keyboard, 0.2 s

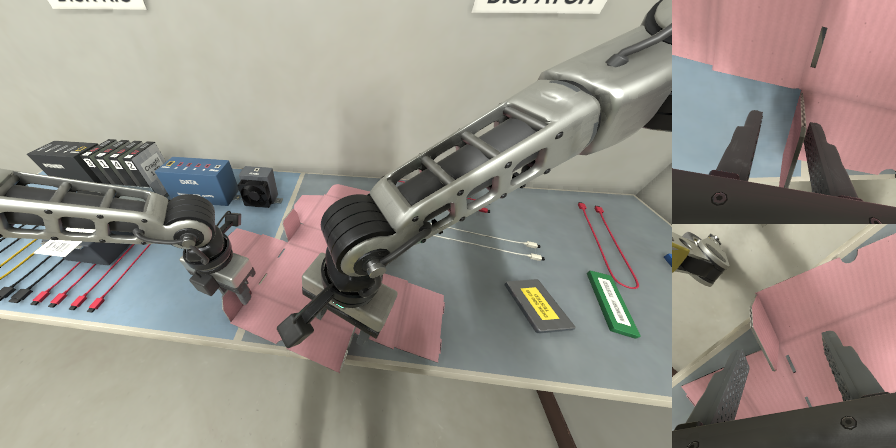R 9 375 157, -6 100 2, -86 -6 51, 64. L -205 445 246, 1 100 2, 93 0 -37, 37. Base. Head 0 45. Camera 481, 0 70 71, 100 0 0

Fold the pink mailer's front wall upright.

R> a3 r1 s3 e13 l1 x3 L> d3 r3 s7 i13 l5 x7
